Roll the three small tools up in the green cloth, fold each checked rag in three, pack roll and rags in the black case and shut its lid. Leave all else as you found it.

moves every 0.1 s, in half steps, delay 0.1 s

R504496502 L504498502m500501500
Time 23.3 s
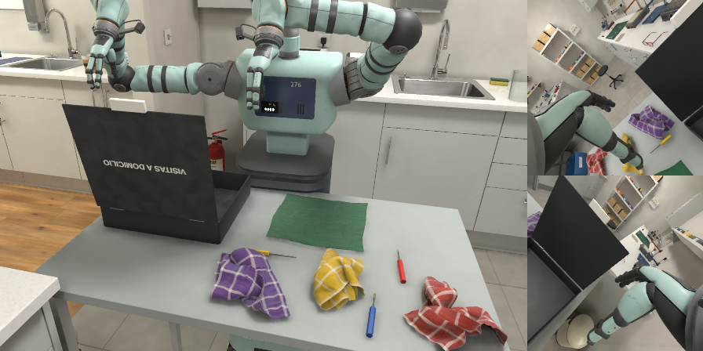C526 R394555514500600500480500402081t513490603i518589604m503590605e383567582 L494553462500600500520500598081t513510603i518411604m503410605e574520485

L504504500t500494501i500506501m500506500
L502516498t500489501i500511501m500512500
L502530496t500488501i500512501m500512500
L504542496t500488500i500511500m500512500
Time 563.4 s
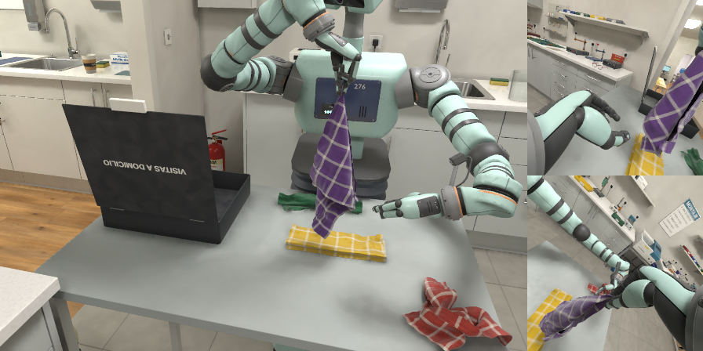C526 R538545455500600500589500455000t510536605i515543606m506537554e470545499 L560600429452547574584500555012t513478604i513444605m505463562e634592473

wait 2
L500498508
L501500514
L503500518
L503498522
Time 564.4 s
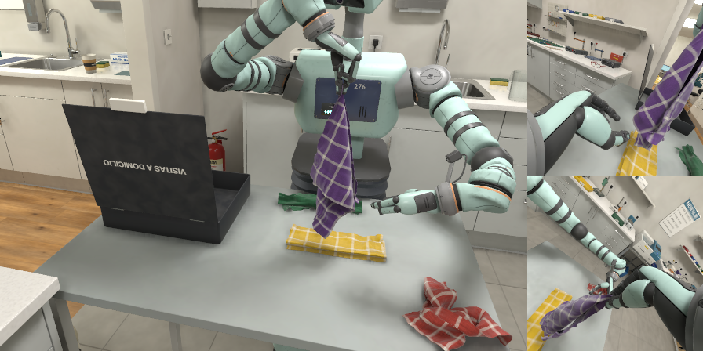C526 R538545455500600500589500455000t510536605i515543606m506537554e470545499 L561601436451547574583500555012t513478604i513444605m505463562e640597478

L503500520500500500500
L501498514
hold
hold
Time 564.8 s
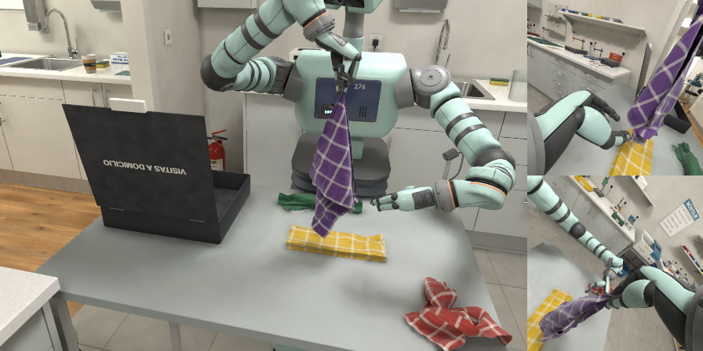C526 R538545455500600500589500455000t510536605i515543606m506537554e470545499 L561602440451547573583500555012t513478604i513444605m505463562e642598479

hold
L498498508
L497500512
L495500514
L493500516
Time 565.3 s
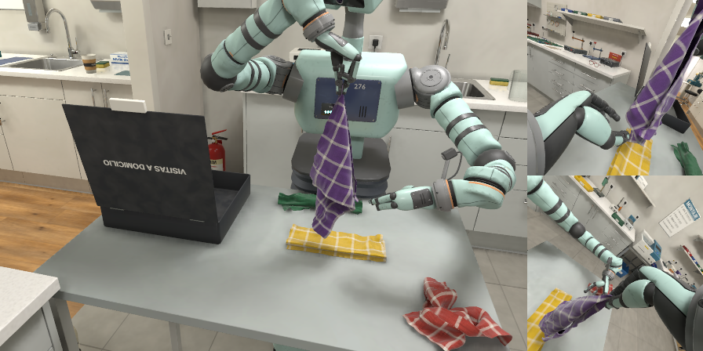C526 R538545455500600500589500455000t510536605i515543606m506537554e470545499 L561602441451547574584500555012t513478604i513444605m505463562e643599480

L493500522
L490502525
L488502525
L488504525
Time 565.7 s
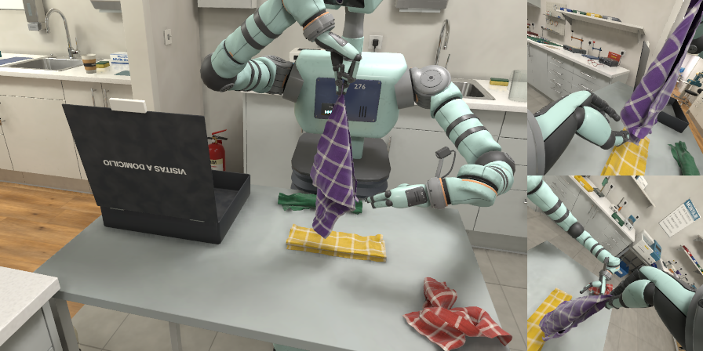C526 R538545455500600500589500455000t510536605i515543606m506537554e470545499 L559603445451547573583500555012t513478604i513444605m505463562e644601482

L489506523
L489506523
L489508521
L489508521
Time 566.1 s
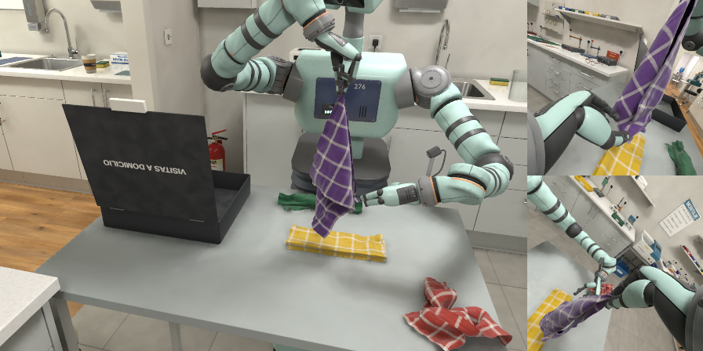C526 R538545455500600500589500455000t510536605i515543606m506537554e470545499 L556605450451547573583500555012t513478604i513444605m505463562e645604483

L489506519
L491506515
L493504512
L495502510
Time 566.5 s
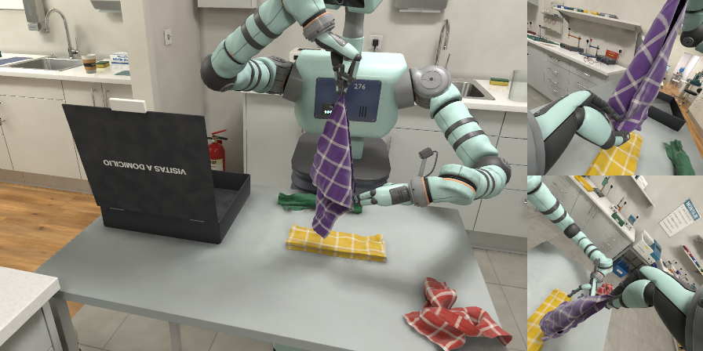C526 R538545455500600500589500455000t510536605i515543606m506537554e470545499 L554607453451547574583500555012t513478604i513444605m505463562e644606485

hold
L498498504
hold
L500496502
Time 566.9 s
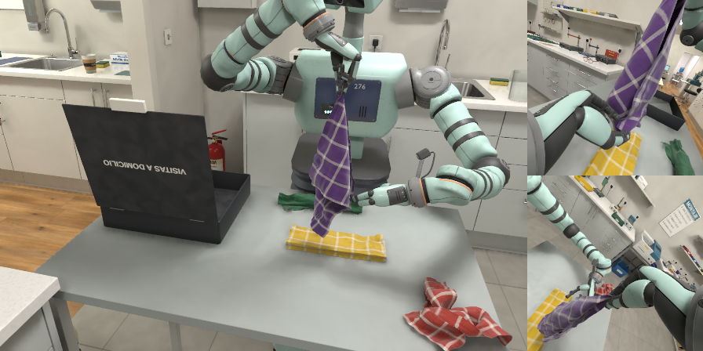C526 R538545455500600500589500455000t510536605i515543606m506537554e470545499 L553608454451547574584500555012t513478604i513444605m505463562e644606485

hold
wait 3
L500494502
L502492500
L504490498
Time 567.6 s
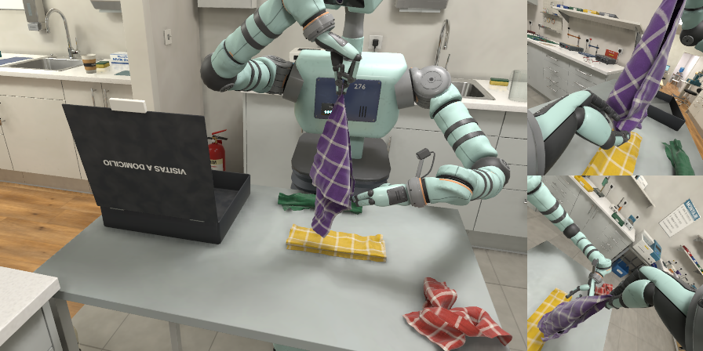C526 R538545455500600500589500455000t510536605i515543606m506537554e470545499 L554607454451547574584500555012t513478604i513444605m505463562e645606485

L506488496
L506486494
L506484494
L508484496
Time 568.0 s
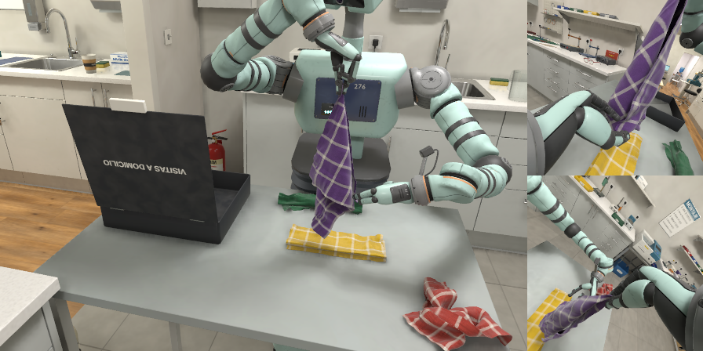C526 R538545455500600500589500455000t510536605i515543606m506537554e470545499 L555605452451547574584500555012t513478604i513444605m505463562e645604484

L506486496
L504488498
L502492498
L502494500
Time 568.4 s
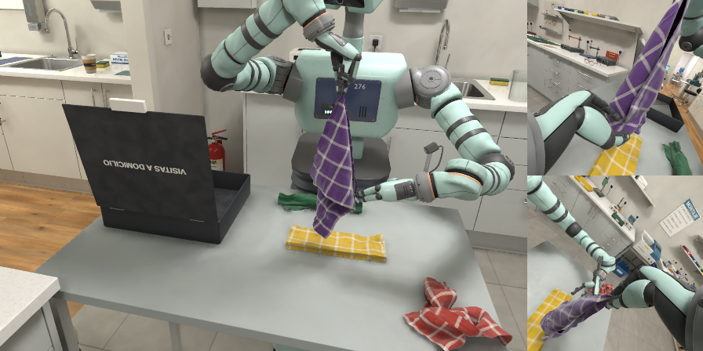C526 R538545455500600500589500455000t510536605i515543606m506537554e470545499 L556603451451547574583500555012t513478604i513444605m505463562e646603483

hold
hold
hold
hold
hold
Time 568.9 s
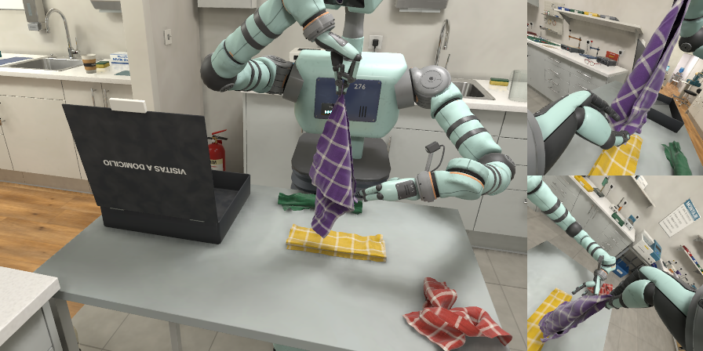C526 R538545455500600500589500455000t510536605i515543606m506537554e470545499 L556603451451547574583500555012t513478604i513444605m505463562e646603483

hold
hold
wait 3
L500498504
L500498506
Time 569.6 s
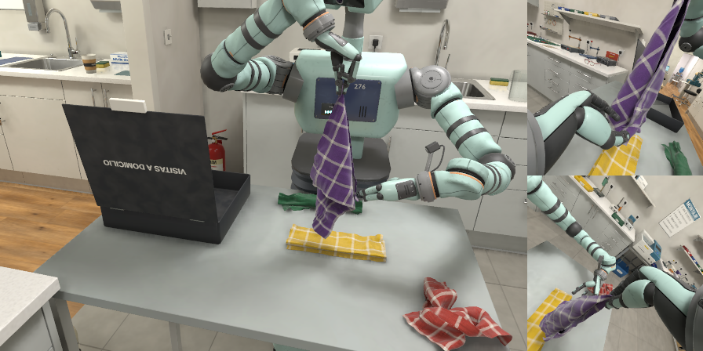C526 R538545455500600500589500455000t510536605i515543606m506537554e470545499 L556603451451547574584500555012t513478604i513444605m505463562e646603483

L499500510
L499502512
L499502514
L499502514
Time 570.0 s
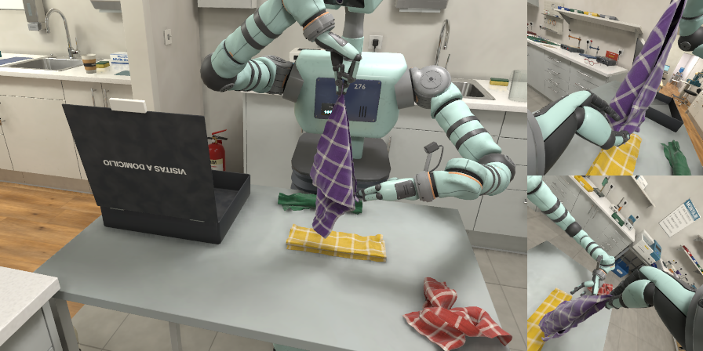C526 R538545455500600500589500455000t510536605i515543606m506537554e470545499 L556603453451547574583500555012t513478604i513444605m505463562e647604484

L499504514
L497504516
L497504516
L499506514
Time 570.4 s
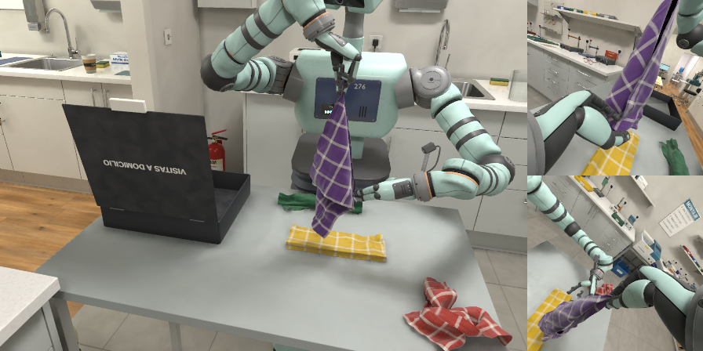C526 R538545455500600500589500455000t510536605i515543606m506537554e470545499 L556605456451547573583500555012t513478604i513444605m505463562e648605486

L501504512
L499502510
L500502508
L500502508
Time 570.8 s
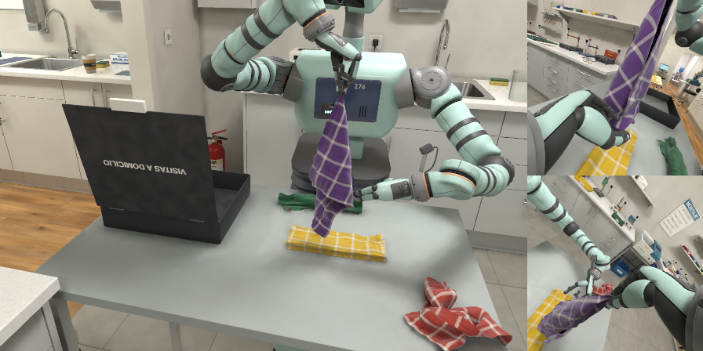C526 R538545455500600500589500455000t510536605i515543606m506537554e470545499 L556606458451547574583500555012t513478604i513444605m505463562e648606487

hold
hold
L500496502
hold
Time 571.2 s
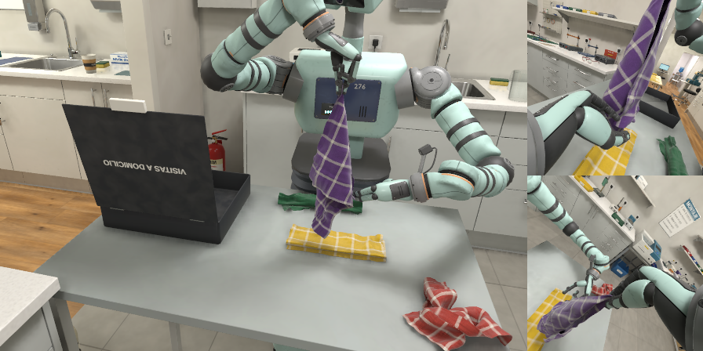C526 R538545455500600500589500455000t510536605i515543606m506537554e470545499 L556607458451547574583500555012t513478604i513444605m505463562e648607487

hold
hold
L502494498
L502492492
L505488486
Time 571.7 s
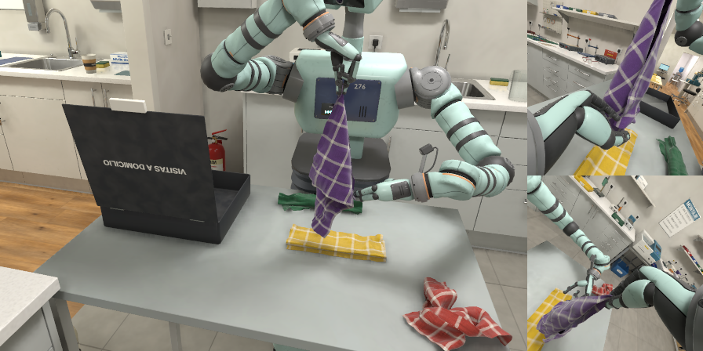C526 R538545455500600500589500455000t510536605i515543606m506537554e470545499 L556606457451547574584500555012t513478604i513444605m505463562e648606487

L505484482
L505478480
L505474476
L503468478
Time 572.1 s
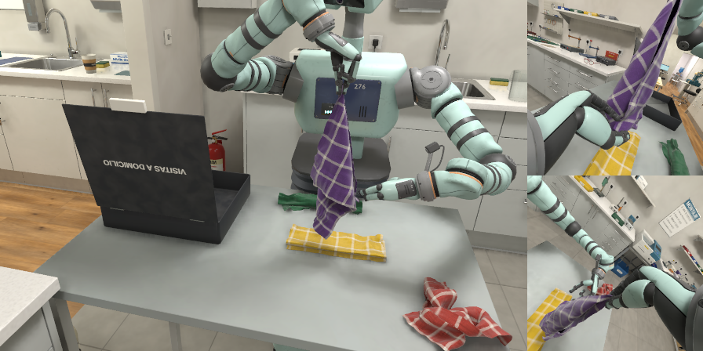C526 R538545455500600500589500455000t510536605i515543606m506537554e470545499 L558602452451547574584500555012t513478604i513444605m505463562e647602484

L501466480
L501466480
L501464482
L501468486
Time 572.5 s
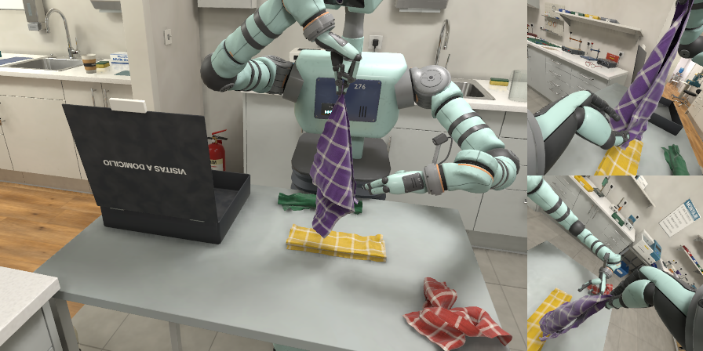C526 R538545455500600500589500455000t510536605i515543606m506537554e470545499 L558595447451547574584500555012t513478604i513444605m505463562e646597480

L501474488
L500480492
L500486494
hold
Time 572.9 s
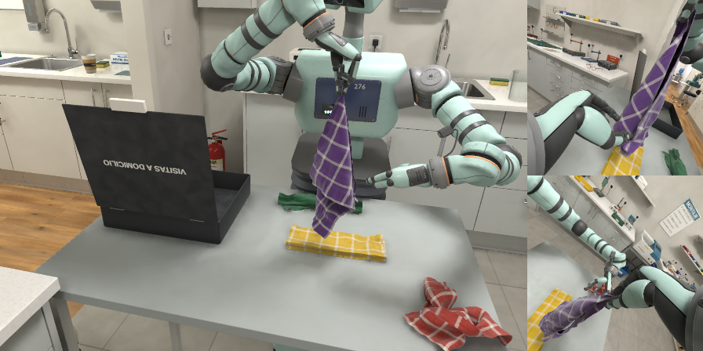C526 R538545455500600500589500455000t510536605i515543606m506537554e470545499 L558591444451547574584500555012t513478604i513444605m505463562e644594478

hold
hold
hold
hold
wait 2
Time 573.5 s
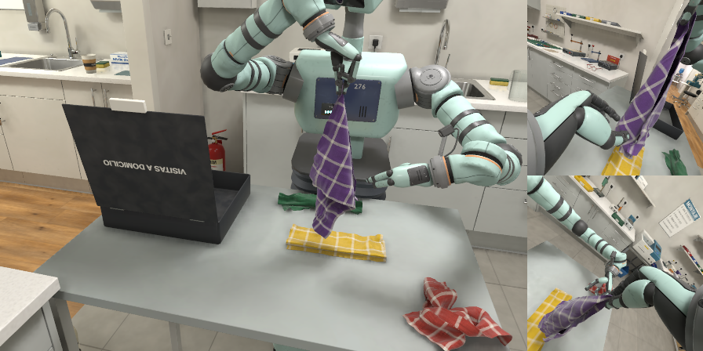C526 R538545455500600500589500455000t510536605i515543606m506537554e470545499 L558591444451547574583500555012t513478604i513444605m505463562e644594478

hold
hold
hold
hold
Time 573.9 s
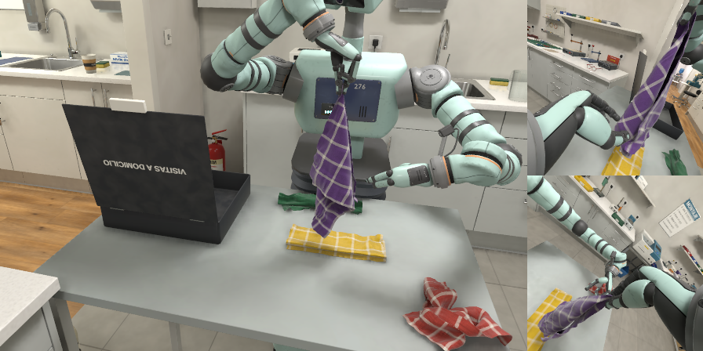C526 R538545455500600500589500455000t510536605i515543606m506537554e470545499 L558591444451547574583500555012t513478604i513444605m505463562e644594478

hold
hold
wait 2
L500498502502498498500
L500500504506496496500
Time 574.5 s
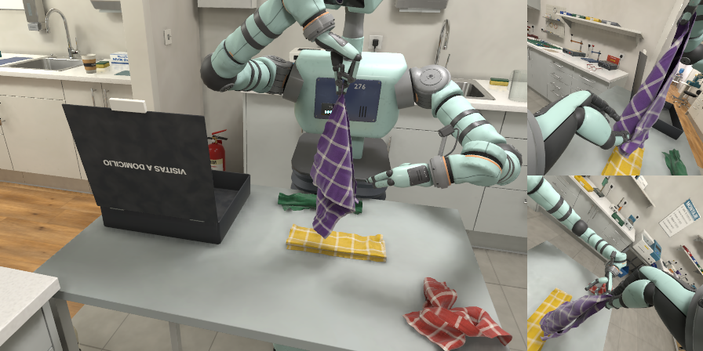C526 R538545455500600500589500455000t510536605i515543606m506537554e470545499 L558591444451547574583500555012t513478604i513444605m505463562e645594478

L502504504510494495500
L504506502512492493500
L504508502515490489500
L506510504519488489500
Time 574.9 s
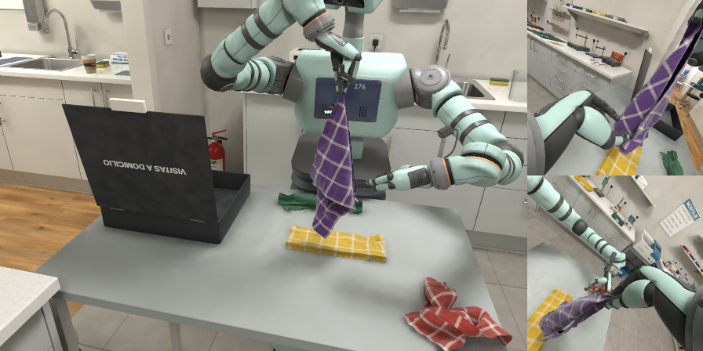C526 R538545455500600500589500455000t510536605i515543606m506537554e470545499 L559593444450543575580491559012t513478604i513444605m505463562e647593478

L506512504521488489500
L506512504521488487500
L504510504519488487500
L504510502519488489500
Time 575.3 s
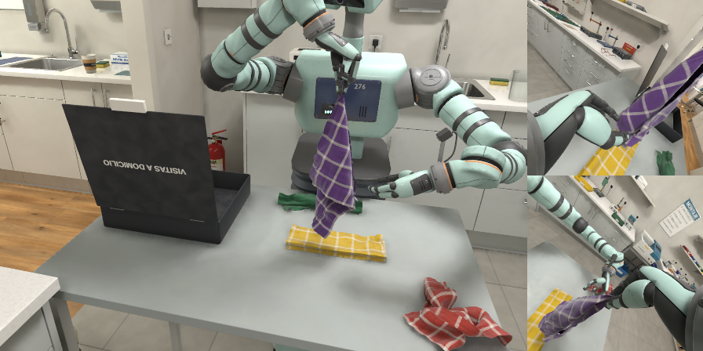C526 R538545455500600500589500455000t510536605i515543606m506537554e470545499 L560596445446536576573474564012t513478604i513444605m505463562e650592479

L506512502521488489500
L506512504521488487500
L506510504519488487500
L504512504519488487500
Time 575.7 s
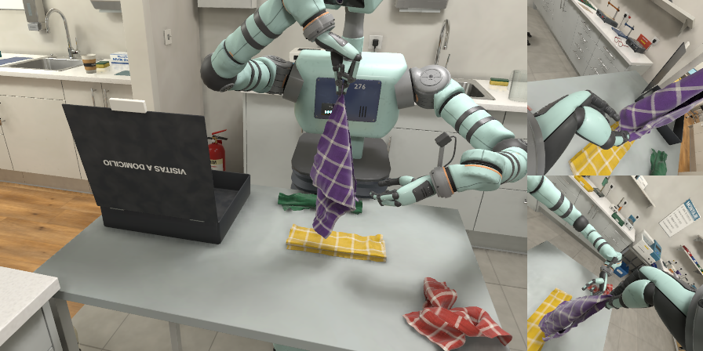C526 R538545455500600500589500455000t510536605i515543606m506537554e470545499 L561599445442529576563458565012t513478604i513444605m505463562e652591480

L502512504519488487500
L502512506519488489500
L500514506521488489500
L498514506521488487500
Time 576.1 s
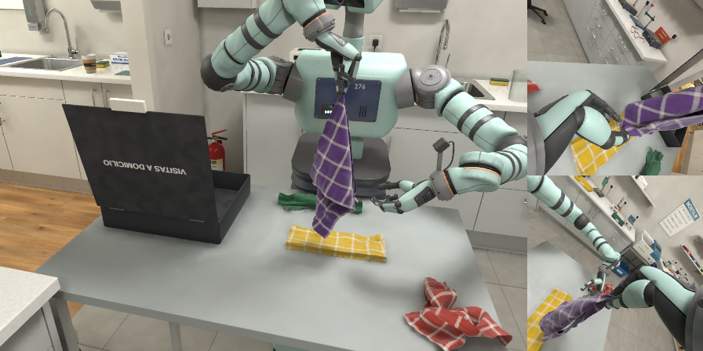C526 R538545455500600500589500455000t510536605i515543606m506537554e470545499 L562602445437523574553442562012t513478604i513444605m505463562e654589480

L498510506517490489500
L498508506512492493500
L498506504510494495500
L500504504506496494500
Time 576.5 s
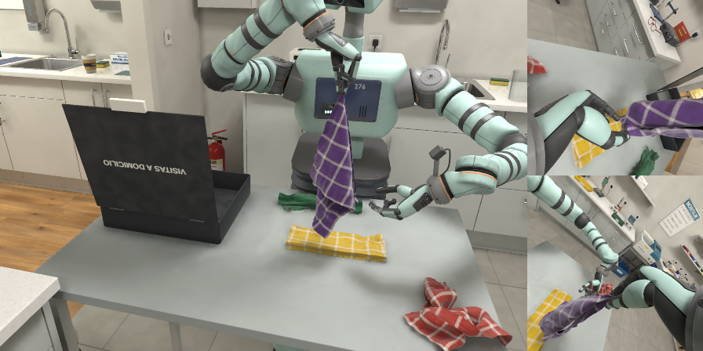C526 R538545455500600500589500455000t510536605i515543606m506537554e470545499 L561605446433518572544431558012t513478604i513444605m505463562e655588480

hold
hold
L498496502500500500500
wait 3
R500496502500504500500 L502496502498498500500
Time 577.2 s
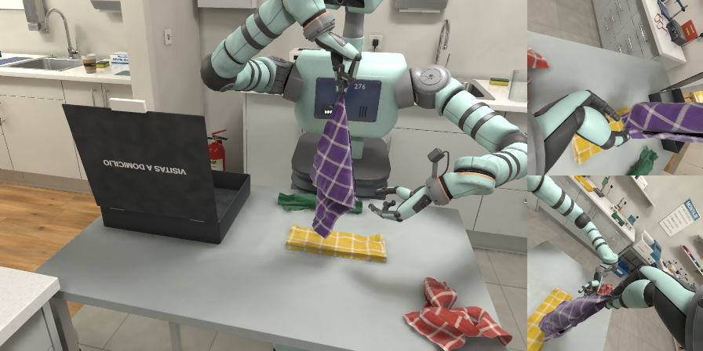C526 R538545455500600500589500455000t510536605i515543606m506537554e470545499 L561605446433518572542429557012t513478604i513444605m505463562e655588480

R498494500500510500500 L504496500496498500500
R498494498498516500500 L506494498494498502500
R496494496498520500500 L508492496490496501500
R496492494500524500500 L510490495488496501500
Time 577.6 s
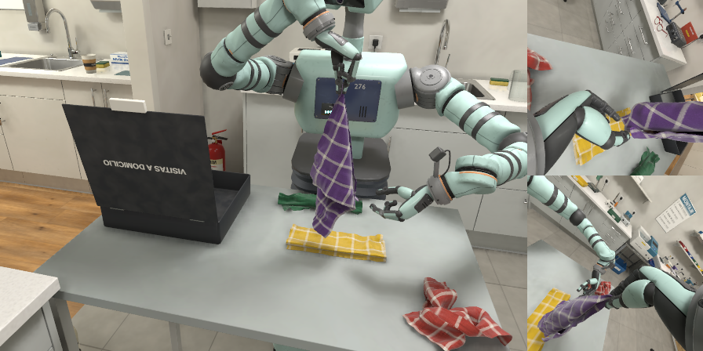C526 R538545454500600499585500447000t511536605i515543606m506537554e469544500 L562605445431520570541432560012t513478604i513444605m505463562e657588481

R496492494500528500500 L512490493486494501500
R494490494500532500500 L512492493486494503500
R494490492500532500500 L512490493486494503500
R496492492498530500500 L512490493486494501500
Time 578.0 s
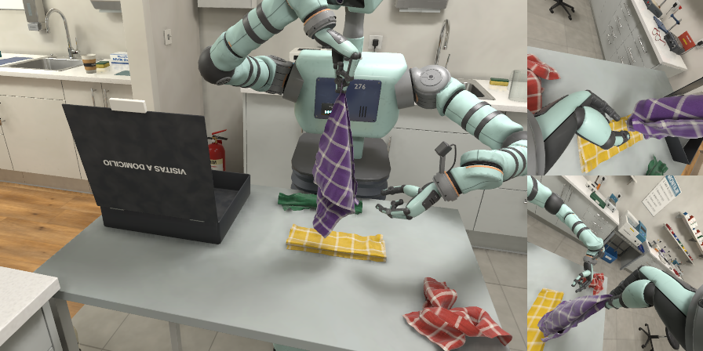C526 R537543452500600500571500429000t511536606i515543606m506537554e469539501 L565604443428526564539439569012t513478604i513444605m505463562e660587483

R496490492498530500500 L510490493486496501500
R494492492500532500500e506488500 L508490492486496503500
R493494490500532500500 L506492492486494503500
R495496488500530500500 L502490494486494501500
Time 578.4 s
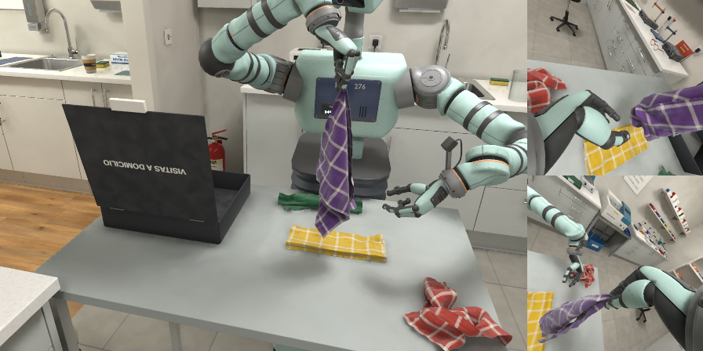C526 R536542449500600500552500414000t511535606i515543606m506537554e470536502 L567602440425532558538448577012t513478604i513444605m505463562e662588485

R495494488498530500500 L500490494486494501500
R493494490498530500500 L498490494488496503500
R493494490500532500500 L498490496488496503500
R495496488500532500500 L500490496486494501500
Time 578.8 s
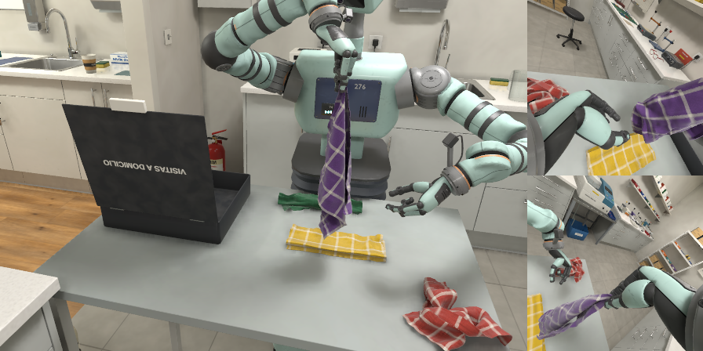C526 R535542445500600500530500405000t512535606i515543606m506537554e472531503 L567601438422536552535457583012t513478604i513444605m505463562e664588486

R495496488498530500500 L500490494486494501500
R495496488498530500500 L500490494488494501500
R493496488500532500500 L498490494488496501500
R493496490500532500500 L496490494488496501500e496514502
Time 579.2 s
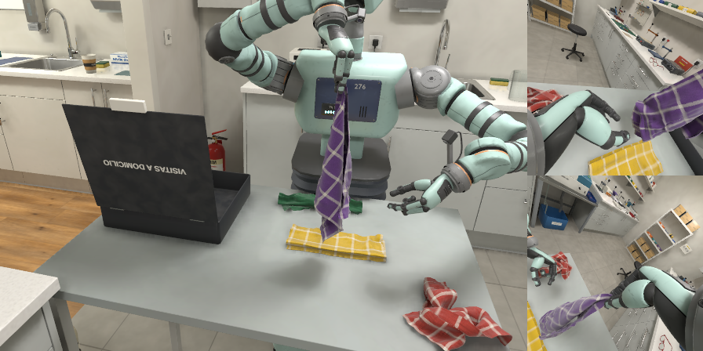C526 R534541442500600500506500400000t512535606i515543606m506537554e475527503 L568600436420540544532466588012t513478604i513444605m505463562e665588487

R494496492500530500500 L496492496488494503500e496514502
R494496492500530500500 L496492496488496503500
R496496492498530500500 L494490496488496501500
R496498492498530500500 L494492496488496501500
